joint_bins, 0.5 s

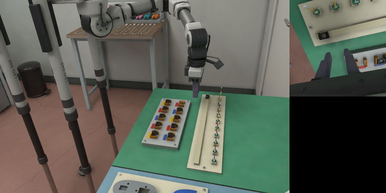R joints -52 97 102 120 90 77 113, 656 -45 845, 0 0 -100, 0 -100 0, 29. Torso joints 635. Base. Camera 752 -934 1346, -29 82 -50, 95 29 -8

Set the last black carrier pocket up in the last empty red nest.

130 126 129 104 125 128 151 68 128 128 128 128
